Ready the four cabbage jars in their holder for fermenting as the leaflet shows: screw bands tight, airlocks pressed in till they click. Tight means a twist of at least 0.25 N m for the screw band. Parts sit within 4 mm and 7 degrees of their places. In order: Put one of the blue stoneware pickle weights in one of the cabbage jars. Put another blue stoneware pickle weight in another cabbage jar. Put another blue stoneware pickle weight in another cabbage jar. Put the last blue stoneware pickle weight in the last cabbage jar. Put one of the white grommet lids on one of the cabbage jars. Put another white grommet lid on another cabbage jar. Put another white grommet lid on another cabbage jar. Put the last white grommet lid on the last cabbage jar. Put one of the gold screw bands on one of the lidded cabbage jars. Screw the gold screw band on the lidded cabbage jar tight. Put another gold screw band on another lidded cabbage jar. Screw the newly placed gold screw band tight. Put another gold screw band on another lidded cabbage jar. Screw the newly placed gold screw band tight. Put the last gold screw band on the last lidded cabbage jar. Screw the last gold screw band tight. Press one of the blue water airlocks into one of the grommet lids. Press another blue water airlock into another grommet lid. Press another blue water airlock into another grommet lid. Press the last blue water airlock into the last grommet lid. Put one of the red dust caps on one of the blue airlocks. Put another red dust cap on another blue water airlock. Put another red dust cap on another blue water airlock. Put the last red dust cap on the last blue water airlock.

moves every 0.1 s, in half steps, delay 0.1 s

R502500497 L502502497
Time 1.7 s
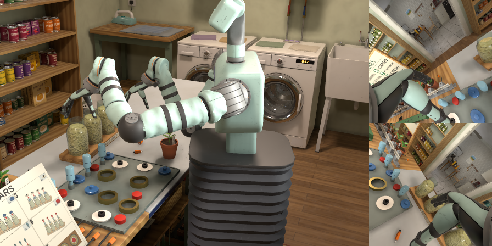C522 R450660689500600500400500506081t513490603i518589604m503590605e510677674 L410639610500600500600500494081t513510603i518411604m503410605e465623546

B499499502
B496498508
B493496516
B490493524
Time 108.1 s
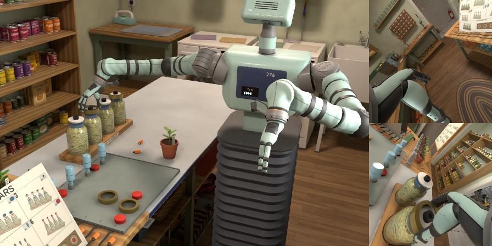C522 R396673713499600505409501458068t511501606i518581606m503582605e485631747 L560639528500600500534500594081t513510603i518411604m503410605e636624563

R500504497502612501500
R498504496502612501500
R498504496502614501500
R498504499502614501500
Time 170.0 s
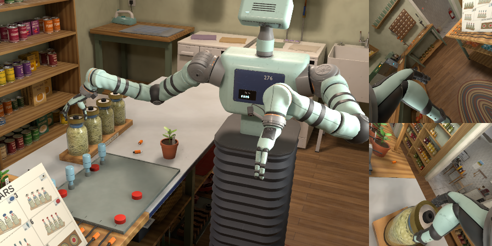C522 R386673684500600500401500517067t513500605i518580606m504580605e470656710 L557639519500600500534500594081t513510603i518411604m503410605e632624554

R498504499500606500500
R500504500502606501500
R500504500503604500500
R500504500501604498500
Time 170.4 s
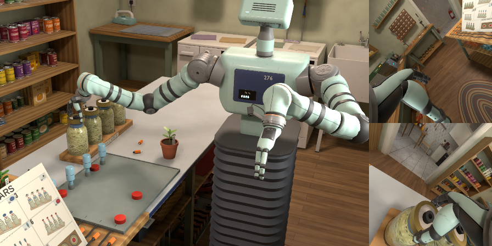C522 R385673684500600499451501587067t513500604i518579606m504579605e462660685 L556639519500600500534500594081t513510603i518411604m503410605e632624554

R500502500503604500500
R500502500503602500500e455434380
R503504500503584500500
R502504497501560498500t501514501i500493501m500496501e470432451
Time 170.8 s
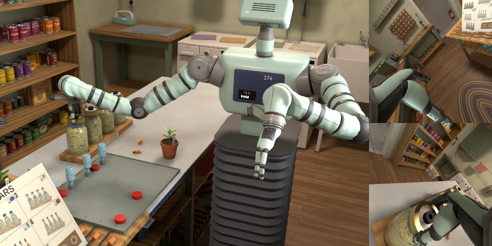C522 R385673685500600499515501599067t512500604i518579606m503579605e452648661 L556639519500600500534500594081t513510603i518411604m503410605e632624554

R501502498t500505500i500498500m500499500
R502500497500500500500t500499500i500501500m500501500
R503498500502474501500t500498500e517530495
R503496500502450501500t500498500i500501500m500501500
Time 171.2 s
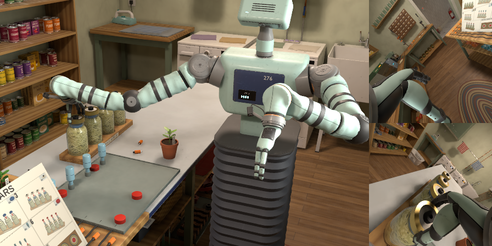C522 R385673684501600500529500596070t513498604i518581605m503581605e452646658 L556639519500600500534500594081t513510603i518411604m503410605e633624554

R502496497500426500500t500498500i500502500m500502500
R502498497500408500500t500494500i500504500m500506500
R503500500500400500500t500492499i500507499m500508500e546568590
R503502500500398500500
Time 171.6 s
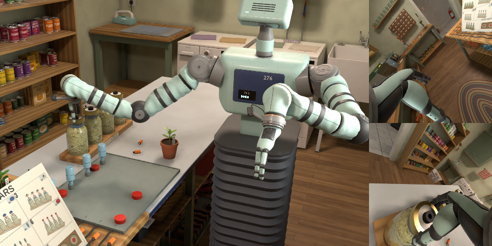C522 R385672684500600501470500596078t512494604i518585605m503584605e461661670 L556639519500600500534500594081t513510603i518411604m503410605e632624554

R503502500498398499500
R503500500498398499500e536510613
R503500500497398500500
R504500501497400500500e527478611
